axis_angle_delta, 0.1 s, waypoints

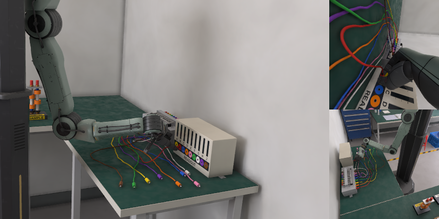R 502 -362 52, 72 -38 -59, 46 89 -1, 0, tips 23 43 148, 22 70 150, 8 54 76, -14 52 67. Base. Camera -918 -1265 663, 80 54 -26, 58 -81 8

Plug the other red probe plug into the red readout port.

position: 0.4 -0.2 0.0; gripper: 0.1; thumb: -0.1 1.4 -0.5; index: 0.2 -1.2 -0.4; middle: 0.0 0.1 -0.1; ring: 0.0 0.0 0.0
base: 0.0 0.0 0.0
